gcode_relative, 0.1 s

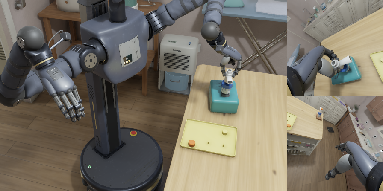R 354 -497 349, 0 0 -100, 100 0 0, 96, tips 15 -12 123, 21 106 124, 4 106 125, -13 107 122, -28 104 102. L 524 196 192, 1 -1 -100, -71 -70 0, 22, tips 15 -26 124, 23 -62 125, 6 -63 125, -10 -43 56, -22 -41 51. Base. Camera 1016 -874 966, -53 57 -62, 73 68 -1

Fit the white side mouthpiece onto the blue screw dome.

T2 G91 G1 X0.6 Y-0.9 Z3.4 A0.0 B0.0 C0.0 S9.8
T2 M100 (thumb) -0.1 -1.7 0.1
